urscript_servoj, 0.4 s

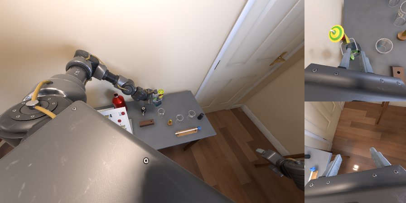R joints 53 67 -73 121 -66 -51 -30, 476 -432 227, 51 -18 -84, -33 -94 0, 81. L joints 72 51 -120 107 -5 -35 -127, 544 277 157, 60 -24 -76, -76 -48 -44, 25. Torso joints 906. Base. Head 32 54. Camera 113 38 811, 49 30 -81, 52 -85 0
servoj([0.9307, 1.1617, -1.2790, 2.1196, -1.1467, -0.8932, -0.5171]) # right
rq_move(67) # right
servoj([1.2601, 0.8951, -2.0987, 1.8706, -0.0873, -0.6176, -2.2213]) # left
rq_move(197) # left
set_torso([0.906])
set_base([0.000, 0.000, 0.0000])
set_head([0.5503, 0.9502])

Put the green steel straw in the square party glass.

servoj([0.9338, 1.1612, -1.2782, 2.1202, -1.1530, -0.8909, -0.5127]) # right
servoj([1.4598, 0.9977, -2.0856, 2.0938, -0.3754, -0.6176, -1.8519]) # left
rq_move(127) # left
set_torso([0.905])
set_base([0.000, 0.000, -0.0001])
set_head([0.5491, 0.9501])
